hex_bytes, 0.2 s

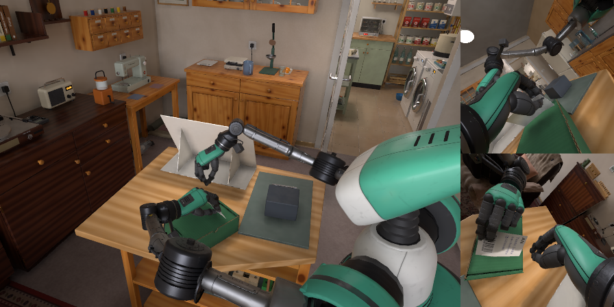R -61 621 892, 1 100 0, -97 1 -24, 0, tips 15 41 124, 24 50 125, 6 50 124, -10 41 60, -22 41 54. L -26 659 783, 60 67 43, -60 74 -32, 0, tips 15 -41 123, 23 -52 125, 5 -52 125, -10 -43 56, -22 -42 51. Base. Camera 791, 2 49 87, 100 -3 0

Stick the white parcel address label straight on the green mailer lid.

7FF7FB7FF8028207F6FFF800800800800800800800800800800800800800800800800800800800800800FFF800800800800800800800800800800800800800800800800800800
